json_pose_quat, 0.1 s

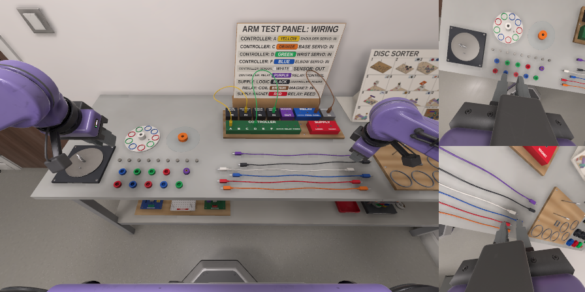R 462 -446 126, 20 -29 -93, 58 -73 35, 21. L 422 290 245, 37 0 -93, 0 -100 0, 21. Head 0 52. Camera 125 0 595, 62 0 -78, 0 -100 0
{"right": {"position": [0.462, -0.446, 0.126], "rotation": [0.174, 0.929, 0.322, 0.047], "gripper": 0.021}, "left": {"position": [0.422, 0.290, 0.245], "rotation": [0.001, -0.982, 0.003, -0.190], "gripper": 0.021}, "head": [-0.001, 0.902]}

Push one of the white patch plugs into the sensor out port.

{"right": {"position": [0.439, -0.448, 0.122], "rotation": [0.213, 0.892, 0.396, -0.039]}, "left": {"position": [0.422, 0.291, 0.245]}}
